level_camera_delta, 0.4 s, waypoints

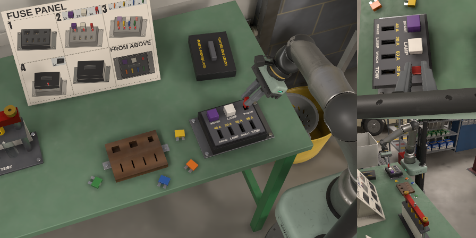R 225 1250 824, -54 82 -19, -33 0 94, 15. Camera 2161, 2 86 52, 100 -2 0

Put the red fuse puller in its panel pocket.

R500512500499500499485
